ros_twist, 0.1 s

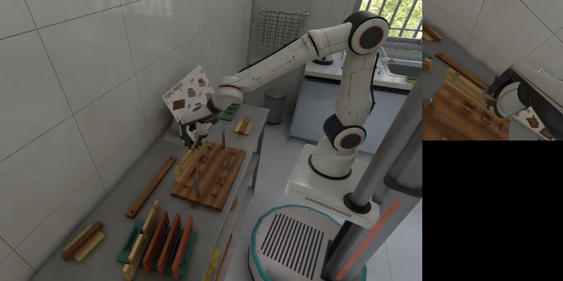R 565 262 165, 0 0 -100, 98 18 0, 6, tips 22 52 176, 34 79 178, 8 78 178, -15 61 80, -31 59 72. Base. Camera 113 884 799, 40 -67 -63, -86 -51 0

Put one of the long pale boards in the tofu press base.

twist: {linear: {x: -0.001, y: -0.132, z: -0.085}, angular: {x: 0.01, y: -0.01, z: -0.03}}
gripper: {position: 0.000}
thumb: {thumb_x: 0.000, thumb_y: 0.000, thumb_z: 0.000}
index: {index_x: 0.000, index_y: 0.000, index_z: 0.000}
middle: {middle_x: 0.000, middle_y: 0.000, middle_z: 0.000}
ring: {ring_x: 0.000, ring_y: 0.000, ring_z: 0.000}
little: {little_x: 0.000, little_y: 0.000, little_z: 0.000}
cmd_vel: {linear: {x: 0.000, y: 0.000}, angular: {z: 0.00}}
